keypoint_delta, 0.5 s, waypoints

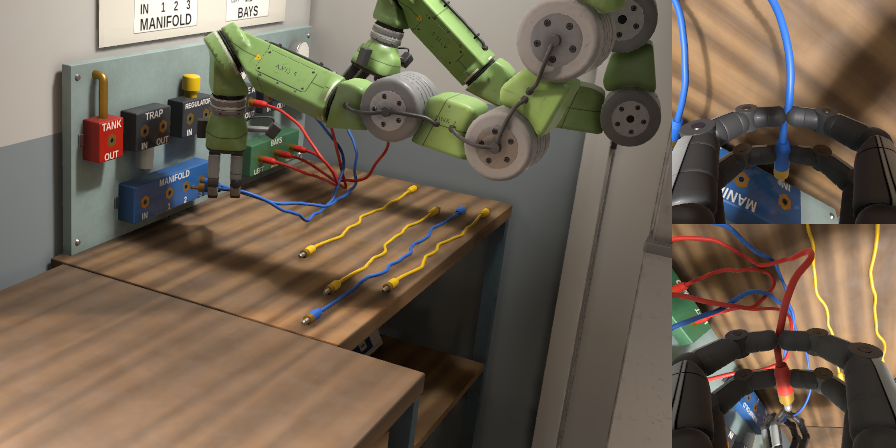R 77 396 1797, -23 97 3, 70 18 -69, 0, tips 19 -12 129, 18 3 130, -18 11 128, -18 -13 129. L -150 505 1589, -1 100 9, 9 9 -99, 0, tips 19 8 130, 18 -6 130, -18 -12 128, -18 11 128. Base. Camera 589, 3 32 95, 100 -9 0

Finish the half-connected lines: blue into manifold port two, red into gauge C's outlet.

R480471644536509499512502487t499518487i500472475m500474480r500528478 L499498529506499519522495517t500482486i500527478m500528480r500474480 B501500500
